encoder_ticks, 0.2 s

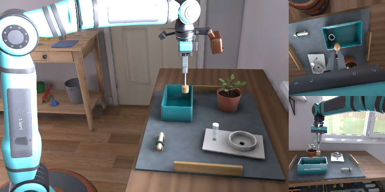R joints -40 6 89 0 84 25, 570 423 218, 1 0 -100, -26 97 0, 7. Camera 779 -525 633, -33 81 -48, 94 35 -6
1596,2116,3059,2047,3009,2330,7

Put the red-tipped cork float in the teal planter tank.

1605,2077,3153,2046,2959,2320,8
